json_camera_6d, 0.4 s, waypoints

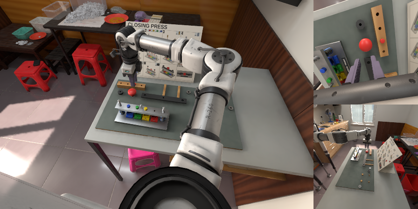R -113 -113 729, 0 63 78, 19 -76 62, 27. Base. Camera 1414, 0 -63 -78
{"arm": {"position": [-0.113, -0.113, 0.729], "rotation": [-0.982, -0.149, 0.117, 0.189, -0.762, 0.619], "gripper": 0.027}, "base": [0.000, 0.000, 0.000]}

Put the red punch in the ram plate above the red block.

{"arm": {"position": [-0.124, -0.144, 0.790], "rotation": [-0.982, -0.149, 0.117, 0.189, -0.768, 0.612], "gripper": 0.027}, "base": [0.000, 0.000, 0.000]}
